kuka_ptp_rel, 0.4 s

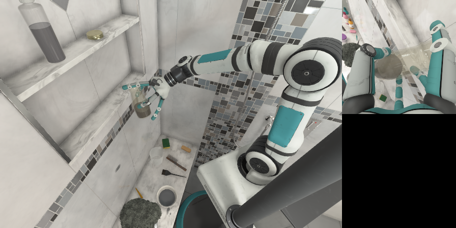R joints -20 2 119 69 52 4, 480 348 887, 11 82 -56, 91 -31 -28, 66, tips 0 -42 146, 96 -31 141, 21 31 145, -25 36 146, -89 -29 145. Torso joints 865. Camera -66 466 1400, 61 -30 -74, -41 -91 3

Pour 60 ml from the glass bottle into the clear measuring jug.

PTP_REL {A1 1.87, A2 8.68, A3 3.38, A4 4.70, A5 -2.84, A6 -8.81}
GRIP(51.6)
